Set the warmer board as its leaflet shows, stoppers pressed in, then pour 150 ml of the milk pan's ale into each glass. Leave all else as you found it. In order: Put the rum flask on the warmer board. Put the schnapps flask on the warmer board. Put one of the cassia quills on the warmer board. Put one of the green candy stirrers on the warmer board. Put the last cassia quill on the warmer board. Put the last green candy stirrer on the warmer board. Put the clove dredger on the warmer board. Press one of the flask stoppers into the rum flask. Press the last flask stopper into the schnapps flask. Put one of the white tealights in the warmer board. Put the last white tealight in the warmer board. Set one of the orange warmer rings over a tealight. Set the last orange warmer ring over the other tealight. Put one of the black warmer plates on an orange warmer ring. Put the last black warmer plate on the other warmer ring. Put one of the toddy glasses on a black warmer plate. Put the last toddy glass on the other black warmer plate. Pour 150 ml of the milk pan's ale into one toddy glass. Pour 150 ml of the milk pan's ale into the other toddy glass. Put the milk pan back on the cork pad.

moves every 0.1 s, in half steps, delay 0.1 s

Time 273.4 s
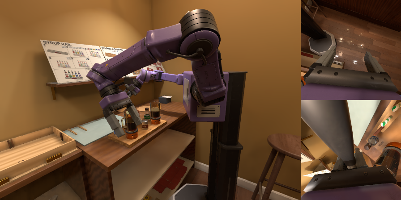C513 R448543466428568488569571486028e515510551 L480545356548583472449500414088e528476338

R521522605484506485500
R525524609484506483500
R530526609484508483500
R532528609484508483500e592524564
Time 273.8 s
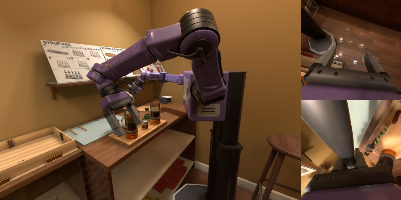C513 R451547484433573484574563478028e526514565 L480545356548583472449500414088e528476338

R531528607484508483500
R533530606485508482500
R533530608485508482500
R535532607487508482500
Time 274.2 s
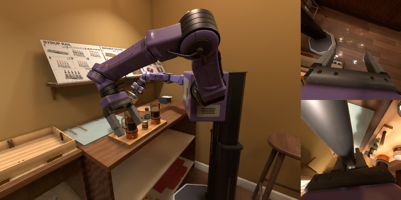C513 R457552502440578480579553470028e543518575 L480545356548583472449500414088e528476338

R535532607487508482500
R535534607489510481500
R535534607489510481500
R534534605489510481500
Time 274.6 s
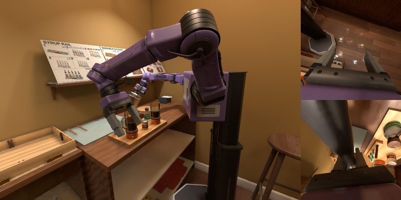C513 R463558520448582478583542463028e558519580 L480545356548583472449500414088e528476338

R535534607489510481500
R537534606492510482500
R537536606494510481500
R537536606494510481500
